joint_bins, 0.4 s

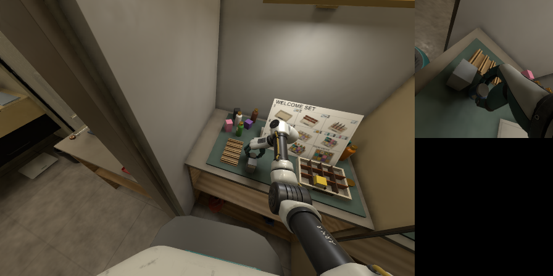R joints 41 3 58 39 -94 -80, 558 -152 61, 0 0 -100, 12 99 0, 37, tips 15 20 124, 24 71 125, 7 72 125, -10 40 59, -21 40 54. Torso joints 436. Base. Camera 71 12 717, 65 13 -75, 20 -98 0

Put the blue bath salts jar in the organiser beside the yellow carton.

117 133 157 131 125 155 59 128 128 128 128 128 128 128 128 128 128 128 128 128 129 127 128 128 128 128
